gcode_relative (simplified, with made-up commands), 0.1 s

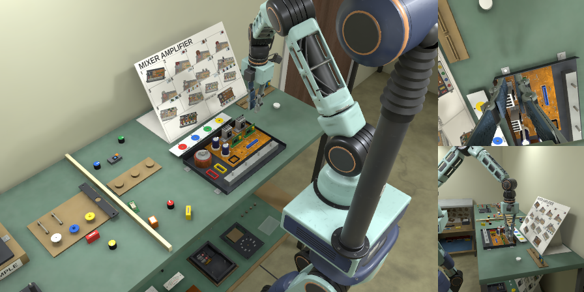R 493 -188 950, 0 0 -100, -100 -1 0, 16. Base. Camera -274 790 1904, 51 -53 -68, -72 -70 1

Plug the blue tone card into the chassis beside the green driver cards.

G91 G1 X10.9 Y-20.1 Z0.1
